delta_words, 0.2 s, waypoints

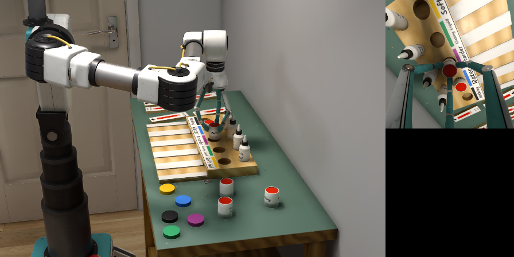R 66 763 1618, 0 100 0, -69 0 73, 33, tips 0 -24 198, 19 12 199, -20 12 199. Base. Camera 842, 0 43 90, 100 1 0

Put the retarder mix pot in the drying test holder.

R left 1 down 5 near 1 close 15t500513497i482490494m517489494 B500500500
